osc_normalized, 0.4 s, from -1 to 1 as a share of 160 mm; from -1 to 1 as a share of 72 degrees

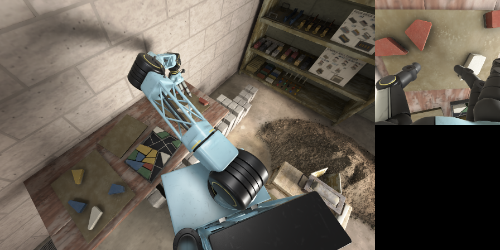R 865 -15 108, -5 -2 -100, -91 -42 6, 82, tips 0 -53 176, 30 124 157, 0 52 178, -30 125 157. Base. Camera 5 182 1024, 49 -17 -85, -32 -95 0

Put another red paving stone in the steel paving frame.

[0.416, -0.194, -0.101, 0.002, -0.007, -0.134, -0.08, 0.000, 0.000, 0.000, 0.000, 0.000, 0.000, 0.000, 0.000, 0.000, 0.000, 0.000, 0.000, 0.000, 0.000, 0.000]
